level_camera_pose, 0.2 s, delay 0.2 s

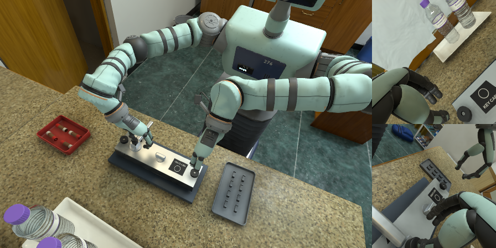R -102 528 335, -2 100 0, 90 1 -43, 31, tips 12 17 104, 20 60 105, 5 60 105. L 75 491 256, 0 100 -1, 44 1 90, 20, tips 12 -23 105, 20 -56 106, 5 -56 106. Base. Camera 646, 6 79 61, 100 -8 0
R475632334498600500590501457031t500500500i500500500m500500500 L519623314500600499544501590020t500500500i500500500m500500500 B500500500

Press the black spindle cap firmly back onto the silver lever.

R475635333500600500590500457018t502504500 L518623314500600499544501590020
